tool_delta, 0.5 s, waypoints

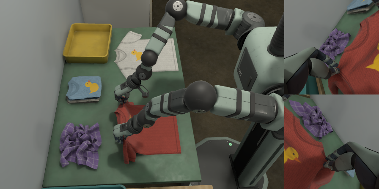R -97 1038 777, -3 100 0, -99 -3 -12, 0, tips 13 31 106, 18 43 106, 6 43 106, -10 39 103. L -90 1040 590, -2 100 0, 100 2 -5, 0, tips 13 -30 105, 18 -42 105, 6 -41 105, -11 -38 103. Base. Camera 1920, -1 79 62, 100 1 0

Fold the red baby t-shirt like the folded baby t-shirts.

R500511430491500498501t505537480i498478489m498489493r500500500 L499490429510500501500t504467483i498520490m498508495r500500500 B500500500
